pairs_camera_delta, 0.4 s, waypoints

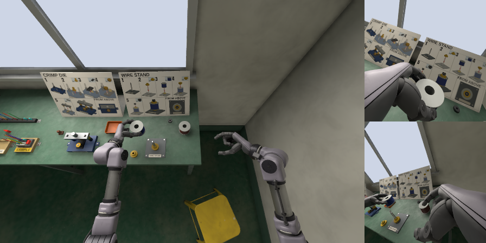R 173 110 667, -82 33 47, -9 -88 47, 36, tips 15 11 124, 24 82 126, 5 44 74, -11 40 66, -27 38 59. L -254 35 793, 65 -12 75, 57 73 -38, 61, tips 14 -9 124, 24 -85 125, 5 -85 125, -12 -41 57, -27 -38 52. Base. Head 0 62. Camera 872, 0 -47 -88

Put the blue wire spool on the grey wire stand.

R: position x=+0 y=+0 z=+0 grip=+1 thumb thumb_x=+0 thumb_y=+0 thumb_z=+0 index index_x=+0 index_y=+0 index_z=+0 middle middle_x=+0 middle_y=+0 middle_z=+1 ring ring_x=+0 ring_y=+0 ring_z=+0 little little_x=+0 little_y=+0 little_z=-1 | L: position x=+63 y=+36 z=-43 rotation rx=+0.3 ry=+3.3 rz=+6.1 grip=-15 thumb thumb_x=+3 thumb_y=-23 thumb_z=-3 index index_x=-1 index_y=+10 index_z=+0 middle middle_x=+0 middle_y=+11 middle_z=-2 ring ring_x=+0 ring_y=-2 ring_z=-1 little little_x=+0 little_y=-2 little_z=-2
